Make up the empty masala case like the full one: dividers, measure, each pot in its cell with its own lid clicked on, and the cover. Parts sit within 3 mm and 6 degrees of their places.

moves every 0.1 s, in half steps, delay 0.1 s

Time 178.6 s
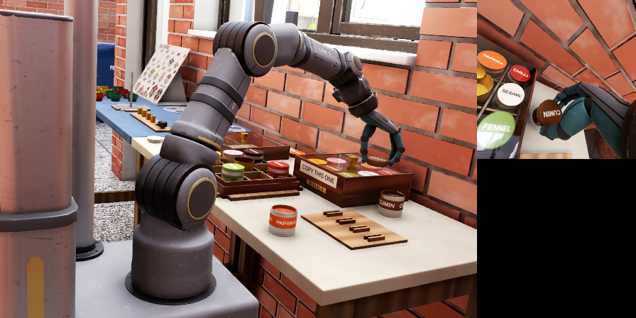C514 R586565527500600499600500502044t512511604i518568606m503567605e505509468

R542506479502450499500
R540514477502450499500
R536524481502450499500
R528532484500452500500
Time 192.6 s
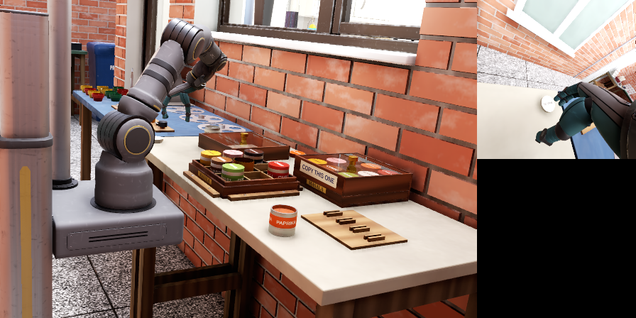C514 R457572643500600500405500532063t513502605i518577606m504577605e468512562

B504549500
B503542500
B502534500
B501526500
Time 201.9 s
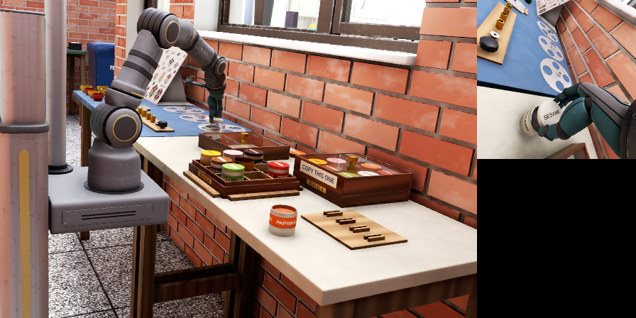C514 R486577673500600500521500598044t513509605i518567605m504566605e451506579

R502520499
R502512499
hold
hold
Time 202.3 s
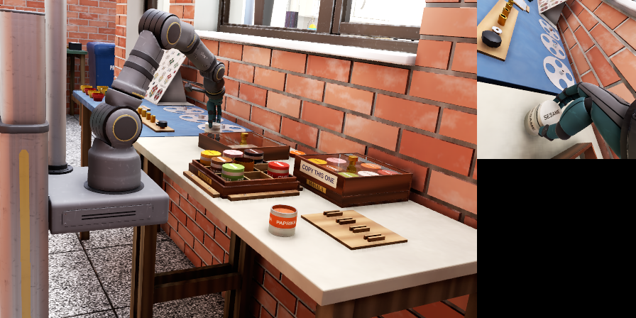C514 R485581673500600500521500598044t513509605i518567605m504566605e452506580

Rt503529493
hold
hold
R500506500
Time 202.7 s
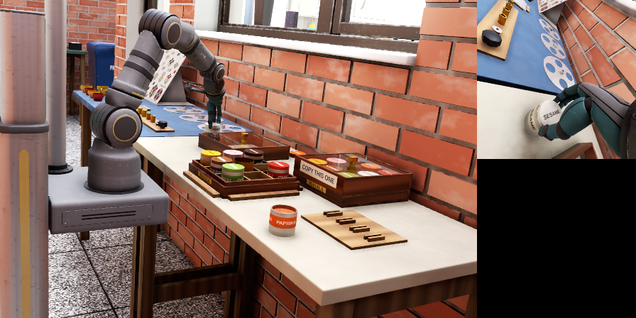C514 R485581673500600500521500598044t514510605i518567605m504566605e452506580

R500512500
R502516499
R502518499
hold
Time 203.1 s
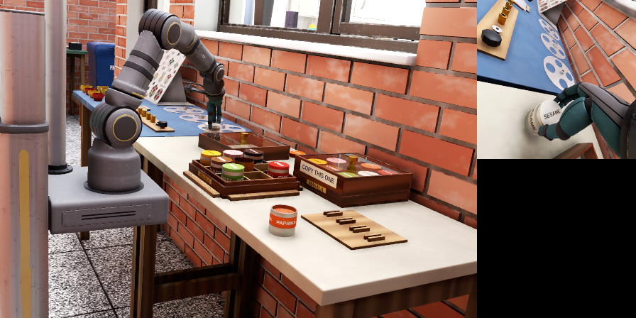C514 R485582673501600501521499598044t514509605i518567605m504566605e452506580

hold
hold
R499506498
R500496497
R500486497
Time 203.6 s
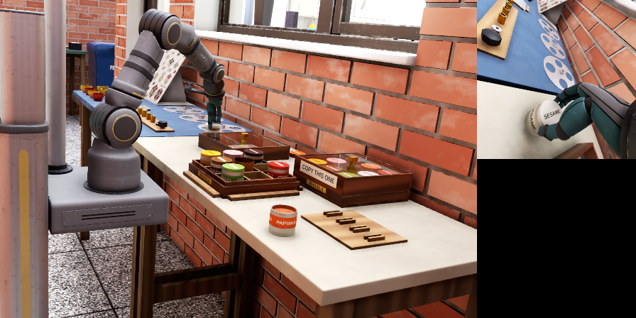C514 R485582673501600501521499598044t514509604i517567605m504565605e452506580

R500474497498502501500
R504450492500510500500
R511428484500522500500t500522496i499487498m500491497
R524416459500534500500t499521496i499488498
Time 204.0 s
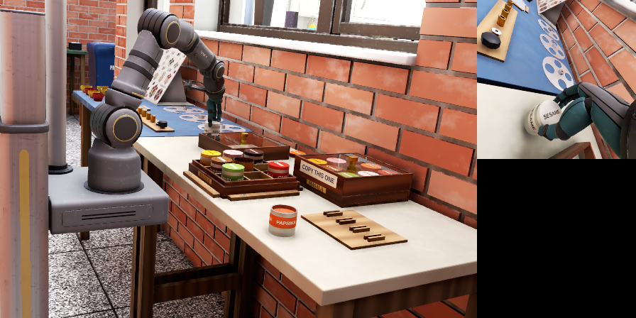C514 R486577672500600500523500597044t514509604i518567605m504566605e449505578

R539412436501544502500t500522496i499487498m501490497
R553424410500548500500t500525495i500485497
R561436394500552500500t501528494i500483497m501489497
R565454383498552501500t501529494m500488497
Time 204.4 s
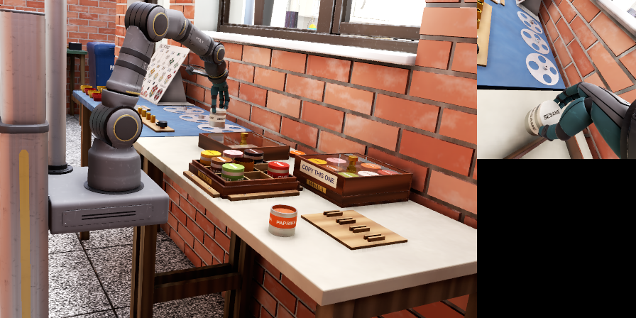C514 R491565662500600500545500589044t513509604i518567605m504566605e441501571

R566464378500552500500
R562474373498552501500
R561480372500554500500
R556486368498554501500
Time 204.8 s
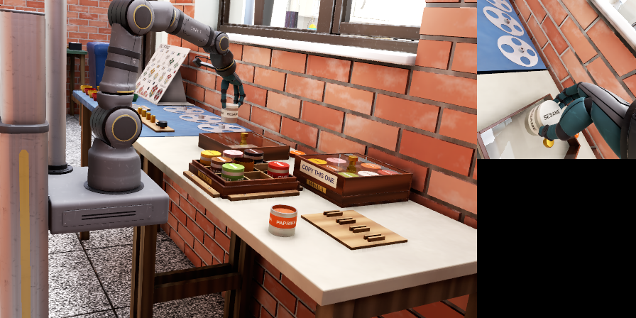C514 R500559646500600501566500575044t513509604i518566605m503565605e435500565

R553490368498554501500
R548494364497552500500
R545496364499552498500
R539498363499552498500
